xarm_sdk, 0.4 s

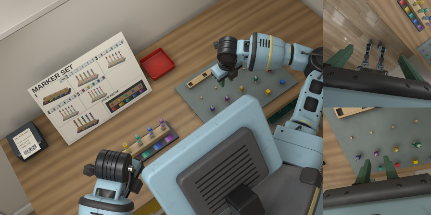R 373 -525 138, 1 0 -100, -49 -87 0, 32. L 423 54 423, 0 0 -100, 0 -100 0, 110. Base. Camera 92 228 1481, 30 -36 -88, -89 -43 -13
right.set_servo_cartesian([373.5, -524.8, 138.2, -179.8, -0.5, -29.7])
right.set_gripper_position(244)
left.set_servo_cartesian([422.7, 54.1, 423.1, 180.0, -0.1, 0.0])
left.set_gripper_position(850)
base.move(0.0, 0.0, 0.0)

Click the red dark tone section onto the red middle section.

right.set_servo_cartesian([318.2, -606.1, 120.2, -179.9, -0.5, -29.7])
